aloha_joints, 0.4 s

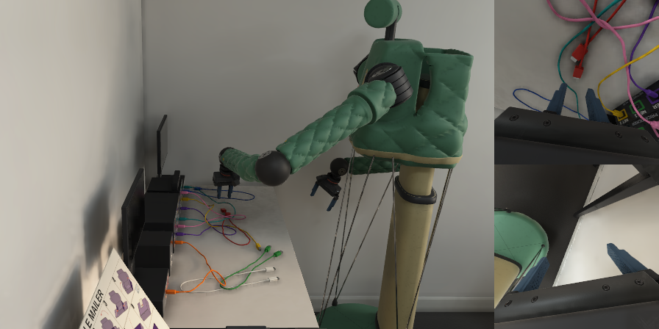R joints -48 9 -12 135 -17 -70 150, 247 -225 -5, 33 -15 -93, 68 -65 34, 110. L joints 58 35 -88 102 60 -62 2, 695 23 84, 12 -28 -95, 92 39 0, 37. Torso joints 871. Base. Camera 413 2043 889, 9 -95 -31, -99 -11 4
[1.009, 0.614, -1.538, 1.779, 1.041, -1.079, 0.039, 0.33, -0.841, 0.162, -0.204, 2.364, -0.295, -1.228, 2.624, 1.00, 0.871, 0.000, 0.000, 0.000]

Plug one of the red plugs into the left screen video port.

[0.990, 0.607, -1.543, 1.754, 1.026, -1.059, 0.029, 0.33, -0.842, 0.162, -0.204, 2.364, -0.295, -1.228, 2.624, 1.00, 0.871, 0.000, 0.000, 0.000]
